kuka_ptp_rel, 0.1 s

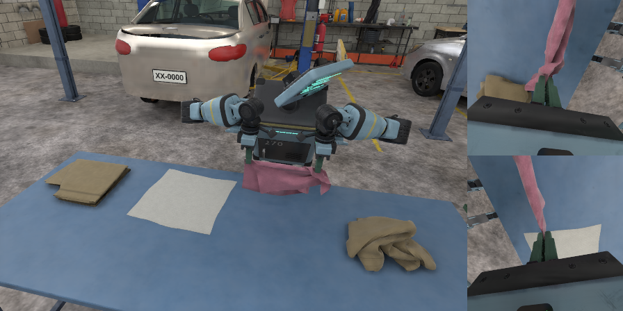R joints 146 29 -83 95 -69 105 -21, 496 -124 1017, 0 0 -100, 100 0 0, 3. L joints 148 31 -86 96 113 -104 -21, 493 136 1016, -2 0 -100, -100 -1 2, 4. Torso joints 285. Base. Camera 1420 2 1588, -84 -17 -51, -21 98 2

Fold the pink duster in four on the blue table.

R: PTP_REL {A1 -0.08, A2 0.61, A3 0.27, A4 1.93, A5 0.55, A6 -0.24, A7 1.34}
R: GRIP(0.0)
L: PTP_REL {A1 -0.08, A2 0.53, A3 0.32, A4 2.02, A5 0.39, A6 0.33, A7 1.51}
L: GRIP(5.3)
